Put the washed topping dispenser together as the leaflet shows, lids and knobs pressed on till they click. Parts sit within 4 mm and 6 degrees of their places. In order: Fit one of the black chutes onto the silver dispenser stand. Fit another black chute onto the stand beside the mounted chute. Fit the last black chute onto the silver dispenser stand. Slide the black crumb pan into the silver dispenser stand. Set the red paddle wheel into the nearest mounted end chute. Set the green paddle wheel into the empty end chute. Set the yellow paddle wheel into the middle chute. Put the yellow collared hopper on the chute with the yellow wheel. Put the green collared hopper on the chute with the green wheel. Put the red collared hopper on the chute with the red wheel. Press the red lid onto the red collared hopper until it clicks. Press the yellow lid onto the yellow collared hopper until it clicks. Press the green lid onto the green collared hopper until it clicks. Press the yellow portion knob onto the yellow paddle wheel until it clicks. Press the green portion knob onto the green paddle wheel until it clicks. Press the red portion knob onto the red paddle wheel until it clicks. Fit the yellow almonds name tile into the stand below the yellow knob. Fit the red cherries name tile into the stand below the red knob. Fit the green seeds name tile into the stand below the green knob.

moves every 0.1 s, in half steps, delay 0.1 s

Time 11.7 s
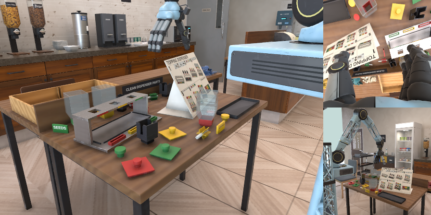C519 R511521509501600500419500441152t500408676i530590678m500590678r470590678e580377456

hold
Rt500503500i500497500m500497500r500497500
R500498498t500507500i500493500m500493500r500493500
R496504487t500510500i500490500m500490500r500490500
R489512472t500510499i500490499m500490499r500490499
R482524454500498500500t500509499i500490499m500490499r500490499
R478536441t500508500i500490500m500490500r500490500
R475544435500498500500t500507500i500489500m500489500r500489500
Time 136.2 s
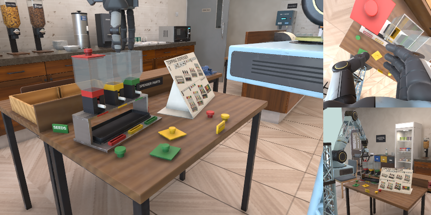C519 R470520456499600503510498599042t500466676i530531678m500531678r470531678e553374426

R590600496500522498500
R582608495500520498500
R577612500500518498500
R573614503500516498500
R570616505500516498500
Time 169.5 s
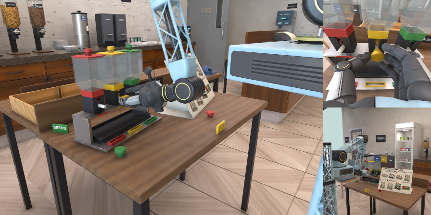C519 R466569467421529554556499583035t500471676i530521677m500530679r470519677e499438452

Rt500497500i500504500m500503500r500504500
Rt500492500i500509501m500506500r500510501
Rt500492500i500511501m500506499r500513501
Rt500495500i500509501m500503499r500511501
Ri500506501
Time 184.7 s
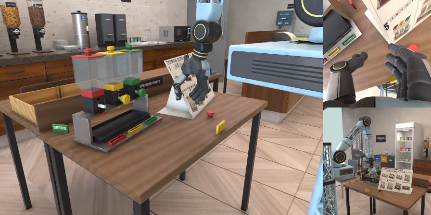C519 R532572490483597515595511530053t500461676i530537678m500537678r470537678e559391468

R576512540465520481500
R576524552461522481500
R576536563458522482500
R564546564460520483500
R547548555466516486500
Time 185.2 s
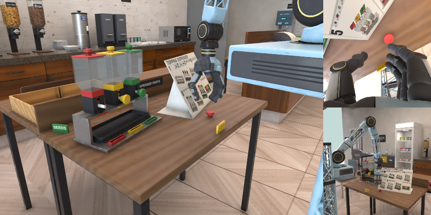C519 R552578501499599484600502509053t500461676i530537678m500537678r470537678e574401486

R526542537479510490500
R515532519491506494500
R505524507
R500520500500500500500
hold
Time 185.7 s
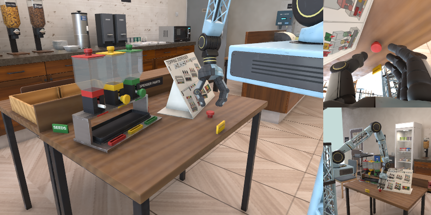C519 R557587507504596471600497502053t500461676i530537678m500537678r470537678e574412495

R500504500
hold
hold
hold
hold
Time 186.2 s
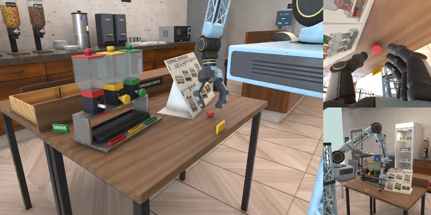C519 R557588507504596471600497502053t500461676i530537678m500537678r470537678e574412495

R498510500
R498522498t500502500i500498500m500498500r500498500
R498532498t500506500i500494500m500494500r500495500
R500534498t500509500i500491500m500491500r500492500
R500528500t500511500i500489500m500489500r500490500
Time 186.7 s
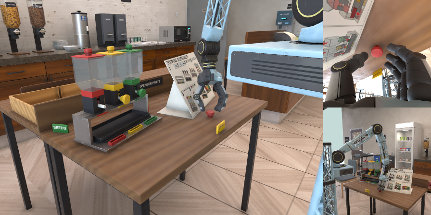C519 R557593507504596471600497502044t500465676i530532678m500532678r470533678e573416498

R500520500t500504499i500498499m500498499r500498500
R500508500500500500500t500513496i500493498m500493498r500493498
Rt500500499i500497500m500499500r500498500
Rt500501500i500500501m500499500r500499500
Rt500509497i500497499m500493498r500497499
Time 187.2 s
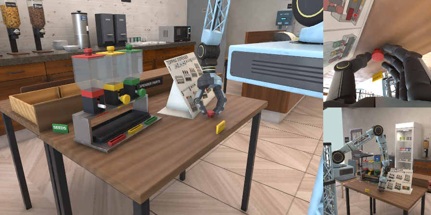C519 R557596507504596471600497502034t500472675i530525678m500529678r470526678e572419499

Rt500520493i500492497m500488496r500491497
Rt500525491i500489496m500485496r500489497
Rt500520493
R500492500t500516494i500495499m500478494r500495499
R498484500t500511496i500498500m500480495r500498500
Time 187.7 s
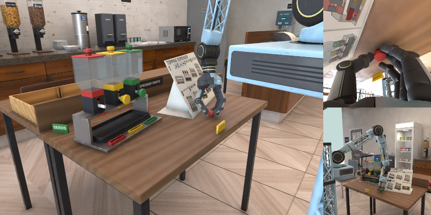C519 R557596507504596471600497502030t500480673i530515674m500534679r470516675e572419499

R486474489503496505500t500507498i500501501m500482496r500501501
R468466476508492510500t500504499i500503501m500483496r500503501
R439460452515484517500t500502500i500505502m500485497r500504502e508448465
R416456438522476524500t500501500i500505502m500486497r500505502
R401460429526474527500t500501500m500488497
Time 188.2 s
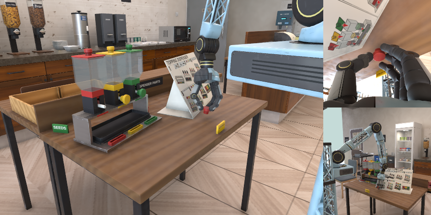C519 R546587499496598480599507513032t500476675i530518676m500531679r470518676e573408492

R397466429528474527500t500502500i500503501m500490497r500503501
R393474428530472528500t500502500i500503501r500503501
R393480430532472528500m500492498r500502500
R392488432532474526500t500503499
R392496436534476526500r500501500e419508467
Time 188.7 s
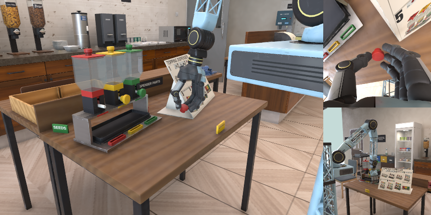C519 R519581482475597503589522540032t500474676i530522677m500529678r470522677e561401480

R393504442534478524500m500492498e411526476
R398512445535480522500t500505499m500491498
R400516447535482522500t500505498
R402520446537482523500t500506498i500499500r500499500
R406520446538482523500
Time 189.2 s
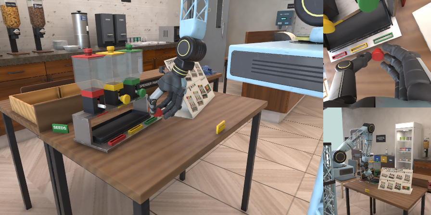C519 R492583469455586524575522562032t500473676i530522677m500529678r470522677e535410473

R411516441542484526500e370584446
R417508432544484528500e370590434
R430494424544486528500e378590423
R446478419546488529500
R457462413547490531500
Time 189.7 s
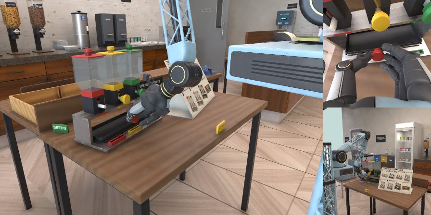C519 R473583454435564542563513577032t500474676i530521677m500529678r470521677e511426460

R465452410545490531500t500504499i500501500m500492498
R471448422539492529500
R476454443532494524500r500501500
R474472473520498516500
R474488497511500508500t500505499
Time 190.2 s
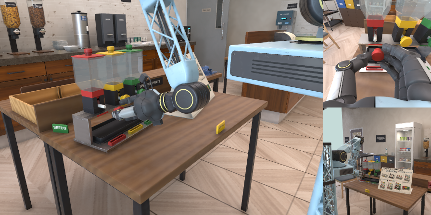C519 R464570436421531552555500584032t500473676i530522677m500529678r470522677e491442436

R477498512
R481500513i500499500m500491498r500499500
R488500508
Rm500492498
Ri500501500m500493498
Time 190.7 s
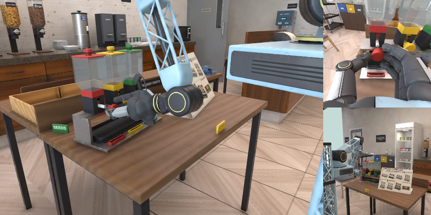C519 R460570438420529553555499583032t500473676i530522677m500529678r470521677e491442436

Rt500504498r500501500
Rt500504499
hold
Rt500505499m500492498
Rt500507498i500499500m500491498r500499500
R498500502
R493500505t500506498e499494492
R488498508m500492498e503492496
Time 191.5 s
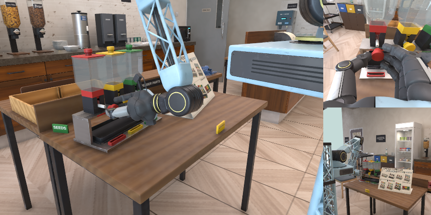C519 R460570438420529553555499583032t500473676i530522677m500529678r470522677e491442436

R484498509t500505499e504492501
R481498513m500493498r500501500
R481500513t500504499
R484500509i500501500
R489500506
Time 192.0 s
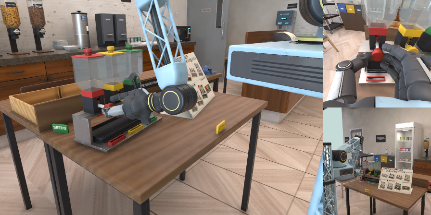C519 R455569441420529553555499583032t500473676i530521677m500529678r470522677e492440436

R491498506
R493498505m500492498
hold
R498500502t500505498i500499500
hold
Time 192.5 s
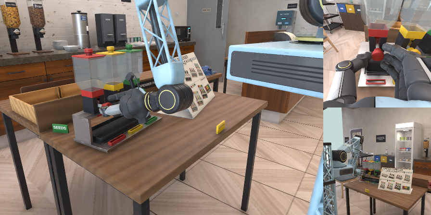C519 R454569442420529553555499583032t500473676i530522677m500529678r470522677e492439437

hold
Rt500506499m500491498r500499500
R500500500t500507498
R498500502
R493500505t500506498m500492498
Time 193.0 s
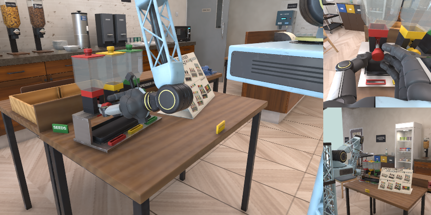C519 R453569442420529553555499583032t500474676i530521677m500529678r470521677e492439437

R488500508
R484500509t500505499
R486500508
R488500508t500504499
hold
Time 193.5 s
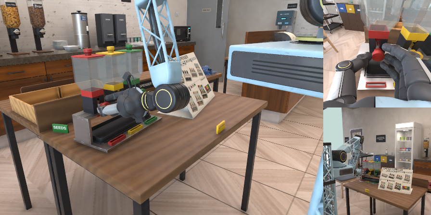C519 R451569443420529553555499583032t500474676i530521677m500529678r470521677e493439437

hold
Rt500505499
Rt500506499m500491499
hold
R495500503
R500500502t500505499
R506500499m500491498
R509500496t500504499
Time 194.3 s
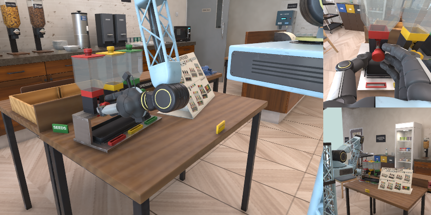C519 R451569443420529553555499583032t500474676i530521677m500529679r470521677e493439438

R511500494m500492498r500501500
R509500496t500503499i500501500
hold
hold
R502500498t500504499m500492498
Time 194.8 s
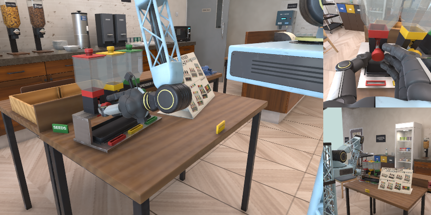C519 R453569443420529553555499583033t500473676i530522677m500529679r470522677e492439437

Rt500506499i500499500m500491498
R502500498r500499500
Rt500506498
Rt500504499m500494499
R498500502t500501500m500498500r500501500
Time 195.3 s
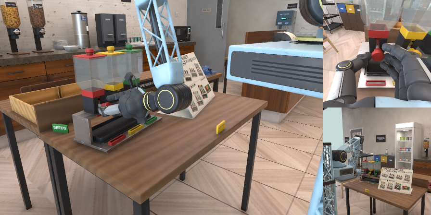C519 R453569442420529553555499583032t500473676i530521677m500529679r470521677e492439437

R495500503t500499500i500501500m500500499
R495500505i500502500m500500499r500502500
R495498503t500499500m500501500r500502500
R498498502t500498500i500502500m500501500r500502500
Rt500496500i500504500m500504500r500504500
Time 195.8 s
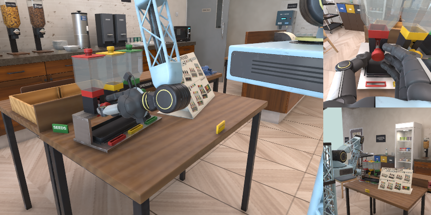C519 R452569443420529553555499583036t500472677i530523677m500531679r470524677e493439438

Rt500492499i500508500m500506499r500508500
Rt500492499i500510500m500506499r500509500
Rm500503500r500508501
Rt500497500m500501500
R504500499m500498500
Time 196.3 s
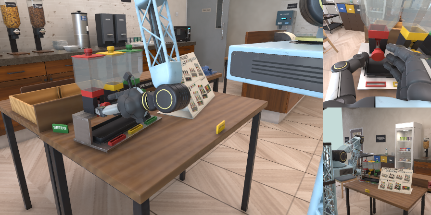C519 R452569443420529553555499583050t500463676i530533678m500537678r470534678e493439438

R511500494
R523500488498500498500t500496500i500504501m500502500r500504500
R532502481495502495500t500493500i500508501m500506500r500507500
R541514489487502483500t500490500i500511501m500510500r500510500
R548536505477500467500t500488500i500512500m500511500r500511500e534448526
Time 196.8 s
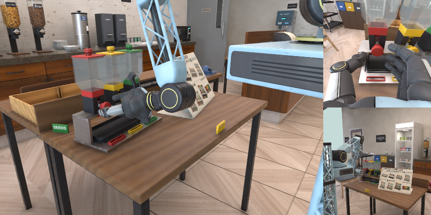C519 R457570440422532553556499583056t500459676i530539678m500539678r470539678e493439438

R555552524469500456500t500488500i500512500m500512500r500512500
R567562536464500451500t500491500r500509500
R575560546465500449500t500494500
R586550554464500451500
R596536556464500453500
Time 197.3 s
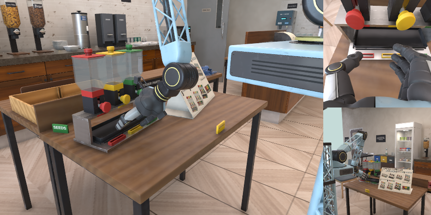C519 R476586449445574537556501583082t500446676i530552679m500552678r470552678e509423453

R605524558465500455500
R614514557467500455500
R619504552469500458500
R622496544471500460500
R627490539473500460500
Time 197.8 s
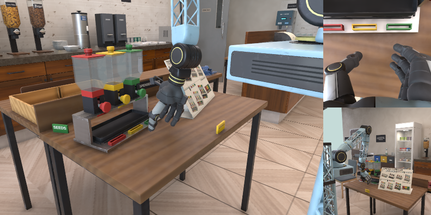C519 R502590460473595516557503582083t500446676i530552679m500552678r470552678e527411465

R628484533477500461500
R627480527478500464500
R628480521480500464500
R631480518480500464500
R627482515482500466500
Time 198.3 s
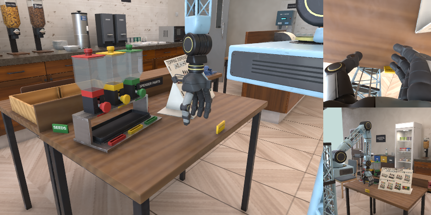C519 R538585466505600495558501581083t500446676i530552679m500552678r470552678e538400464

R624488510483500469500e485504493
R602498508489500474500e480516500
R564506505493500481500
R528514503
R508518503
